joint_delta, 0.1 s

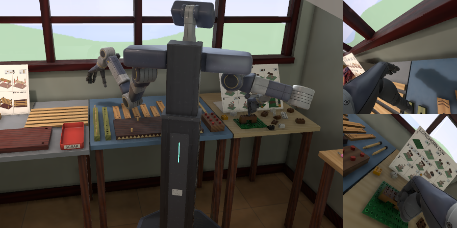R joints 104 82 -111 115 84 -30 -14, 393 -334 68, 14 6 -99, 92 36 15, 0, tips 21 44 80, 18 46 124, 7 43 74, -10 40 66, -22 39 60. L joints 34 48 16 90 -19 -98 3, 433 580 167, 0 0 -100, -50 -87 0, 96, tips 15 12 123, 21 -106 124, 4 -106 125, -13 -107 122, -28 -104 102. Torso joints 524. Base. Camera -1414 -142 804, 91 13 -39, 16 -99 3

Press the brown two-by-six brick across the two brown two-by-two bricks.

R493500486495485511509500t500501500i500502501m500499500r500500500l500500500 L499502499499499499501500 T499 B500500500
